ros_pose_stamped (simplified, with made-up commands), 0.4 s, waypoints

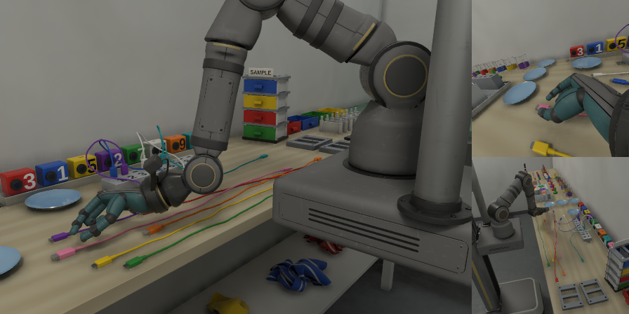R 394 396 37, 5 87 -50, 100 -5 0, 11, tips 13 23 104, 12 56 106, 5 36 62. Base. Camera -182 704 326, 62 -74 -26, -77 -64 0
pose: {position: {x: 0.3936, y: 0.3962, z: 0.0368}, orientation: {x: -0.628, y: -0.595, z: -0.364, w: 0.345}}
gripper: {position: 0.0108}
thumb: {thumb_x: 0.0132, thumb_y: 0.0229, thumb_z: 0.1039}
index: {index_x: 0.0125, index_y: 0.0560, index_z: 0.1055}
middle: {middle_x: 0.0052, middle_y: 0.0365, middle_z: 0.0619}
base: {forward: 0.0000, left: 0.0000, turn_left: 0.000}

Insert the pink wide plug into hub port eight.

pose: {position: {x: 0.4082, y: 0.4078, z: 0.0098}, orientation: {x: -0.628, y: -0.595, z: -0.364, w: 0.345}}
gripper: {position: 0.0111}
thumb: {thumb_x: 0.0122, thumb_y: 0.0218, thumb_z: 0.1049}
index: {index_x: 0.0125, index_y: 0.0570, index_z: 0.1055}
middle: {middle_x: 0.0051, middle_y: 0.0364, middle_z: 0.0619}
